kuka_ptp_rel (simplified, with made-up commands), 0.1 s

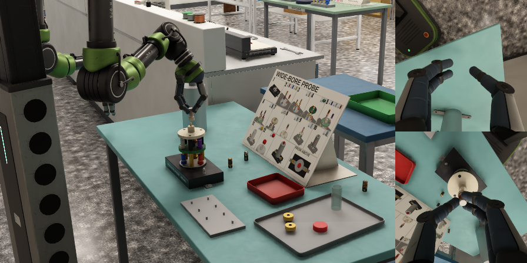R joints -27 -16 121 -40 -96 -107, 366 -156 986, 0 0 -100, -59 81 0, 2, tips 0 -10 144, 12 9 146, -12 9 146. L joints 25 -15 99 -21 -48 -146, 373 391 855, 0 0 -100, 64 77 0, 30, tips 0 24 145, 12 -23 146, -12 -22 146. Torso joints 785. Base. Camera -608 -1484 1511, 56 75 -34, 79 -61 -5

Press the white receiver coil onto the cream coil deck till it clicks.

R: GRIP(0.0)
L: GRIP(29.9)
